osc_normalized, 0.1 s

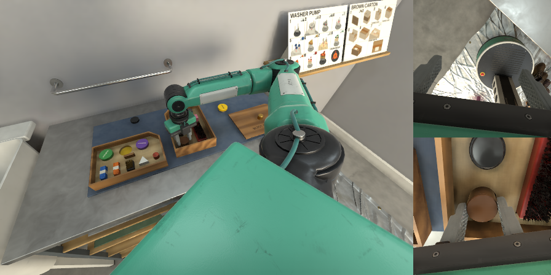R 436 -321 55, 0 0 -100, -25 -97 0, 42. L 447 306 345, 0 0 -100, 0 -100 0, 110. Base. Head -50 50. Camera 90 -69 567, 42 -48 -77, -76 -64 -1

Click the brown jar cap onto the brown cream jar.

[-0.001, -0.002, -0.005, 0.000, 0.000, 0.000, -0.02, 0.000, 0.000, 0.000, 0.000, 0.000, 0.000, -1.00, 0.000, 0.000, 0.000, 0.000, 0.000]
